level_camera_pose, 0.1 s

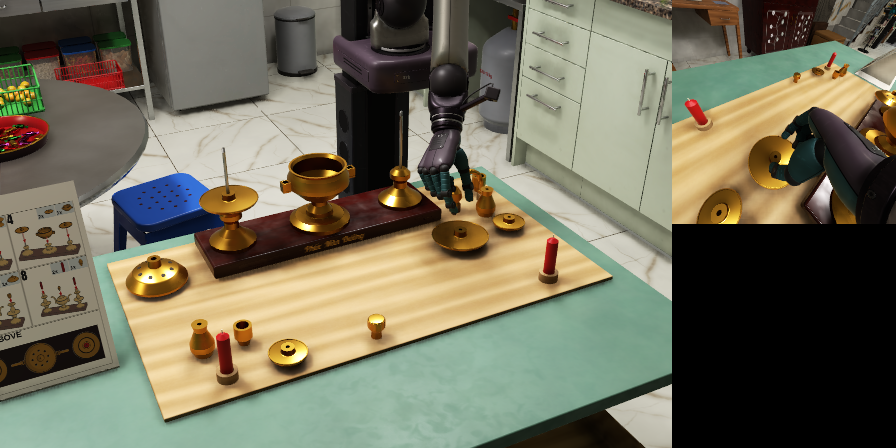R 217 712 1300, 33 91 -25, -60 0 -80, 27, tips 15 18 124, 15 76 126, 6 44 74, -10 40 66, -21 39 59. Base. Camera 809, -1 50 86, 100 3 0
R554678575533591475440500420027t500500500i500500500m500500500r500500500l500500500 B500500500

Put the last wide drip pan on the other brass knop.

R554685574534591475441500419027
